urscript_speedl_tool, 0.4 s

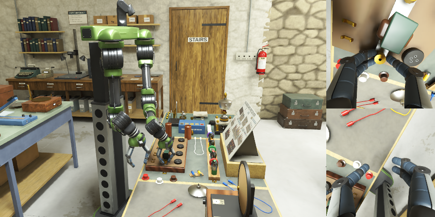R -131 625 1142, 6 98 -17, -90 -2 -43, 51, tips 0 -35 146, 12 33 146, -12 33 146. L 6 737 1367, -1 100 -1, 98 1 17, 21, tips 0 21 144, 12 -17 146, -12 -17 146. Base. Camera 801, 0 29 96, 100 1 0

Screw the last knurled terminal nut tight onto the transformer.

speedl(in_tool([0.001, 0.000, 0.001, 0.00, 0.00, 0.00]), a=5) # right
rq_move(151) # right
set_thumb([0.000, 0.000, 0.000]) # right
set_index([0.000, 0.000, 0.000]) # right
set_middle([0.000, 0.000, 0.000]) # right
speedl(in_tool([0.001, -0.001, -0.001, -0.01, 0.00, -0.81]), a=5) # left
rq_move(253) # left
set_thumb([0.000, -0.041, -0.024]) # left
set_index([0.000, 0.042, -0.016]) # left
set_middle([0.000, 0.037, -0.018]) # left
set_base([0.000, 0.000, 0.000])
